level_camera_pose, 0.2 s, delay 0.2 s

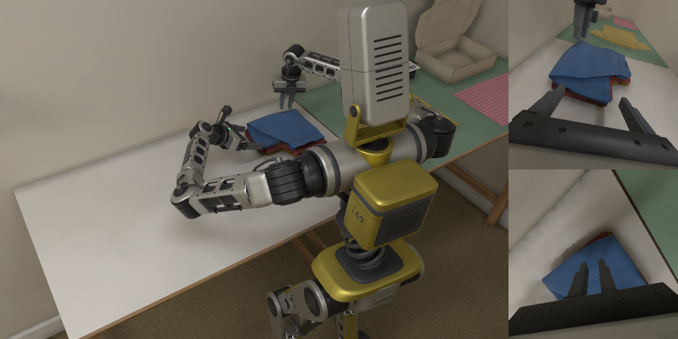R 153 1005 1456, -5 100 7, 99 4 13, 20. L 26 1030 1292, 74 45 50, 56 0 -83, 99. Base. Camera 1100, 3 67 74, 100 -4 0
R538751614495600507599504513020 L507757573574545550556500417099 B500500500

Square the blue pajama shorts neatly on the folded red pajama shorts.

R535753616495599509593502536009 L506758573
